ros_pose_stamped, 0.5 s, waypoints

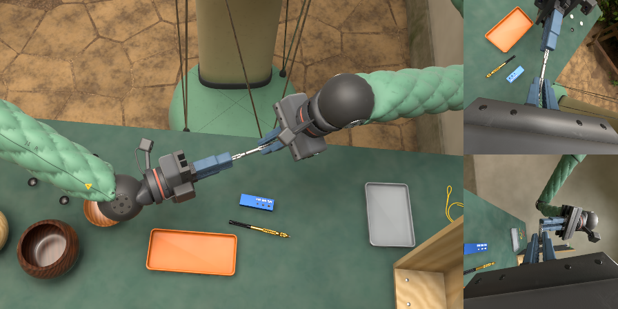R 594 -64 979, -34 94 1, -10 -5 99, 8. L 568 17 991, -4 -55 -84, -91 -33 26, 8. Camera 987 -82 1840, -43 3 -90, 3 100 2
right_pose: {position: {x: 0.5945, y: -0.0635, z: 0.9790}, orientation: {x: 0.159, y: -0.684, z: -0.707, w: 0.084}}
right_gripper: {position: 0.0082}
left_pose: {position: {x: 0.5681, y: 0.0172, z: 0.9907}, orientation: {x: 0.805, y: -0.521, z: 0.139, w: 0.249}}
left_gripper: {position: 0.0078}

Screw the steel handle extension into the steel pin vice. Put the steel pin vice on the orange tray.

right_pose: {position: {x: 0.5946, y: -0.0634, z: 0.9793}, orientation: {x: -0.131, y: -0.689, z: -0.613, w: 0.364}}
right_gripper: {position: 0.0182}
left_pose: {position: {x: 0.5681, y: 0.0180, z: 0.9909}, orientation: {x: 0.804, y: -0.521, z: 0.138, w: 0.249}}
left_gripper: {position: 0.0000}
